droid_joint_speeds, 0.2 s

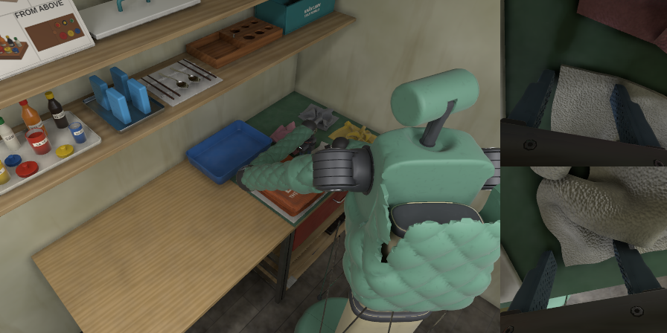R joints 44 22 -75 98 46 -91 25, 642 44 20, 2 -2 -100, 71 -71 3, 58. L joints 39 32 -55 88 48 -88 -93, 782 185 18, 2 -2 -100, 70 -71 3, 58. Torso joints 871. Base. Camera -720 520 1440, 71 -1 -71, -1 -100 0

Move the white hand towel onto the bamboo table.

[-0.01, 0.00, 0.00, -0.02, -0.01, 0.02, -0.01, 0.47, -0.01, -0.01, -0.01, -0.02, -0.01, 0.02, 0.00, 0.48, 0.000, 0.000, 0.000, 0.00]
